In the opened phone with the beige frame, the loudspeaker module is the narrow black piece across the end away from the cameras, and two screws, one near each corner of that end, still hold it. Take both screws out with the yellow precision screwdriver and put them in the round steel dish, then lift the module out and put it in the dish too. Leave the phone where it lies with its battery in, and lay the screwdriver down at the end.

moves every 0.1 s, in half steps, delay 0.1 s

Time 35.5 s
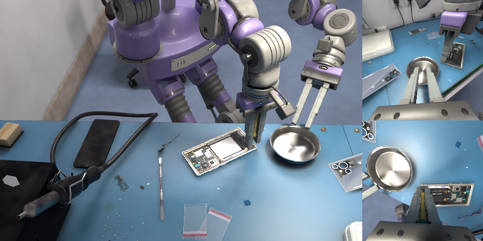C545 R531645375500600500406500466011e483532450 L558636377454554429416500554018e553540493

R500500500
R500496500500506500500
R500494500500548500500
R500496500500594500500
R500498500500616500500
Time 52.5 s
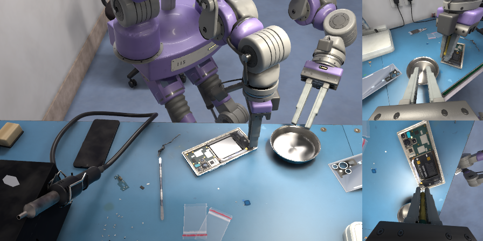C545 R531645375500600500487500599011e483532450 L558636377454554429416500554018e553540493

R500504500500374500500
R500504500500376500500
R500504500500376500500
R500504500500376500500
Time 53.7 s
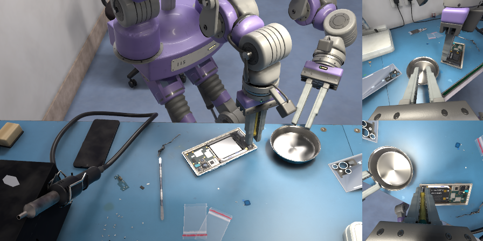C545 R531643375500600500406500465011e483532451 L558636377454554429416500554018e553540493

R500490500
hold
hold
R504490499 L498504498
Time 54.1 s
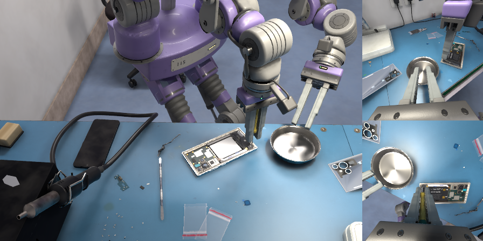C545 R531641375500600500406500465011e482531452 L558636377454554429416500554018e553540493

R510478498500502500500 L495510497498500502497
R522466499500512500500 L491520495496500503500
R532462499500524500500 L491528491494500503500
R542474498500540500500 L491530491494500503500
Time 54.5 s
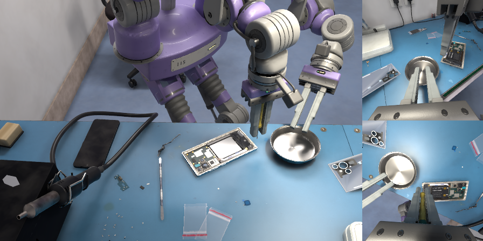C545 R534636375500600500404500471011e482531453 L556639376454552428416500554015e554542492

R546490497500554500500 L491528491496500503500
R548498497500562500500 L493522493
R546500497500564498500 L495516495
R546500497500562498500
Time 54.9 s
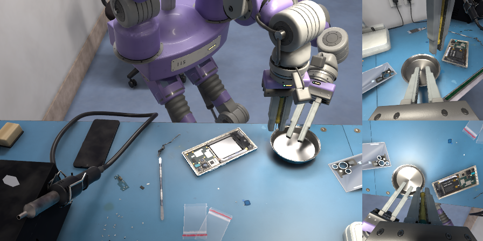C545 R544634374499600500401499510011e485533451 L555644374453550427416500554015e555546487

R544502497500560500500
R538506498500550500500 L502500500
R530510499500538500500
R516516502500522500500
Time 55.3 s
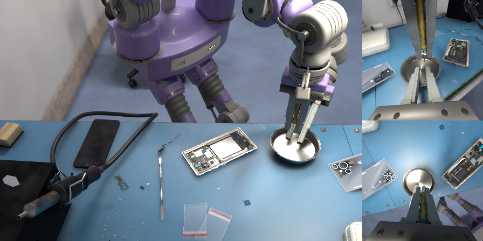C545 R553635374500600500412500548011e490536448 L555645374453550427416500554015e555547487

R507522503
R503524504500502500500
R503522504
R503512504
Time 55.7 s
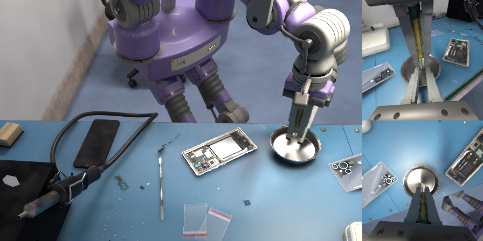C545 R555640374500600500416500554011e492538446 L555645374453550427416500554015e556547487

hold
R500500500
hold
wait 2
L500500500500500500485
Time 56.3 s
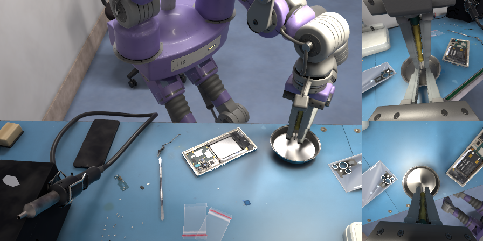C545 R555640374500600500416499554011e492538446 L555645374453550427416500554015e556547487

hold
hold
hold
hold
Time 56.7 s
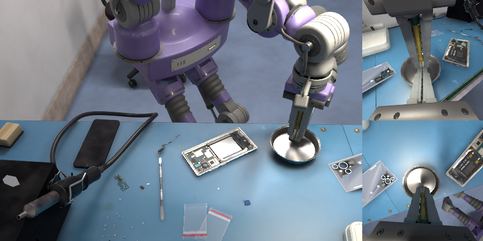C545 R555640374500600500416500554011e492538446 L555645374453550427416500554001e556547487

hold
R500488500
R500474500500502500500
R496460503500512500500
R494456503500526500500 L500504500500500500514
R488474504500548500500 L498502500
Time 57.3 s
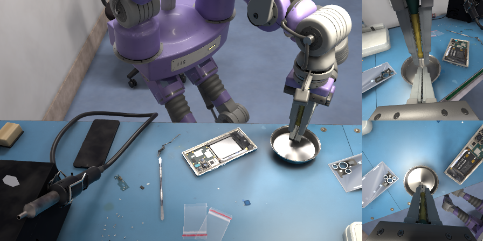C545 R555636375500600500418499557011e491537448 L555645374453550427416500554001e556547487

R485492506500568500500 L500502500
R483500509500582500500
R483502509500586500500
R481502509500586500500
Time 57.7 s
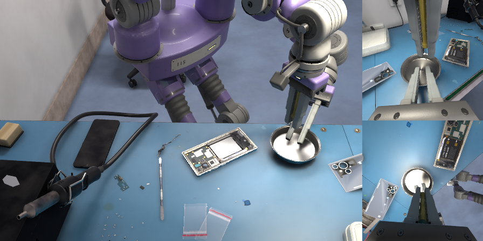C545 R552632376500600500452500588011e488534450 L555645374453550427416500554015e556547487

R481502507500586500500
R481502507500588500500 L500492502
R481502509500588500500 L503480504502500500503
R481500509500586500500 L507466507504500497500
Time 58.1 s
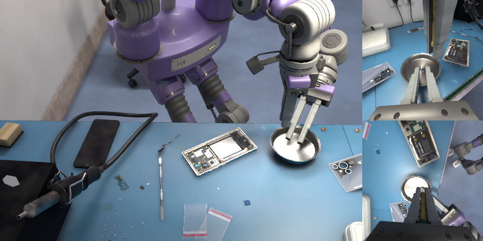C545 R548633377500600500514500599011e486532452 L555644374453550427416500554015e556546487

R483500509500586500500 L512458510504500497509
R483502509500588500500 L514466512506500497500
R481502509500588502500 L514482510506500497500
R481500507500586502500 L507492505
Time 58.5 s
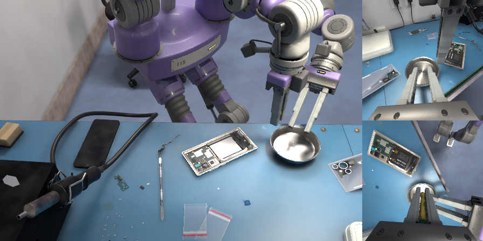C545 R544633379500600500571500571011e484531454 L557637376454553429416500554024e554541492

R481500507500586500500
R481502509500588500500
R481502509500588500500
R483500507500586500500
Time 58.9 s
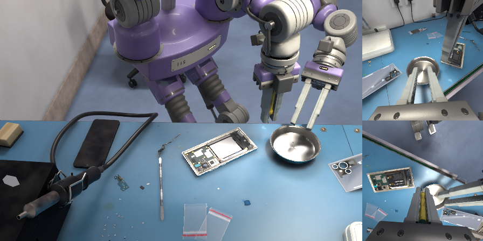C545 R540633381500600500599500514011e482529456 L558636377454554429416500554024e554541493

R483500507500586500500
R481502509500588500500
R481502509500588500500
R481502509500586500500
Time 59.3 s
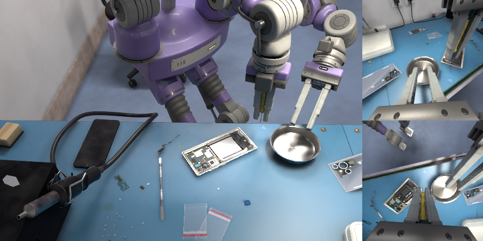C545 R536633383500600500588500452011e480528458 L558636377454554429416500554024e554541493

R481502509500586500500
R481508509500588500500
R481514507500588500500
R483518507500588500500
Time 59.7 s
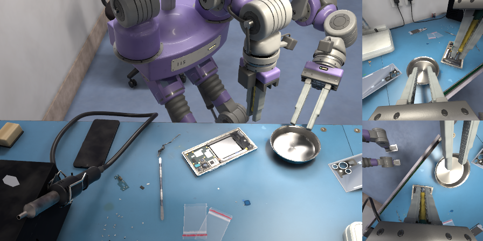C545 R532634385500600500542500409011e478527460 L558636377454554429416500554024e554541493

R483520509500586500500
R481522509500586500500
R481522509500586500500
R483520507500578500500
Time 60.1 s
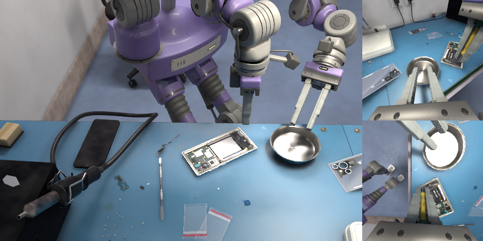C545 R527639387500600500471500404011e477526461 L558636377454554429416500554024e554541493

R485516506500566502500
R489512506500548502500
R494508503500530500500
R498502500500514500500
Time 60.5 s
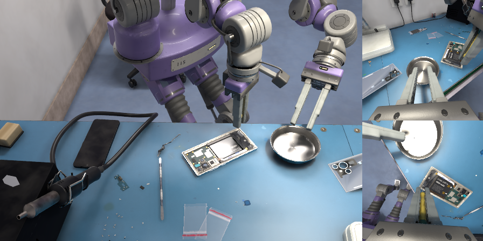C545 R525642388500600500435500424011e477526461 L558636377454554429416500554024e554541493

R500500500
hold
hold
hold
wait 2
